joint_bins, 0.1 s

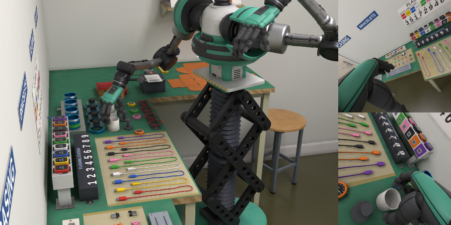R joints 9 35 -25 114 29 -65 10, 445 -153 853, 0 -1 -100, 91 42 0, 64, tips 15 8 124, 24 86 125, 6 86 125, -10 40 66, -22 39 60. L joints 97 123 -50 119 111 -92 3, 236 476 1279, 0 0 -100, -100 0 0, 96, tips 15 12 123, 21 -106 124, 4 -106 125, -13 -107 122, -28 -104 102. Torso joints 328. Base. Camera 1070 1506 1634, -44 -81 -39, -88 47 0

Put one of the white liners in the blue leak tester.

128 128 128 128 128 128 128 153 128 132 128 128 124 128 128 124 128 128 128 128 128 128 128 128 128 128 128 128 128 128 255 128 128 128 128 128 128 128 128 128 128 128 128 128 128 128 128 128 128 128
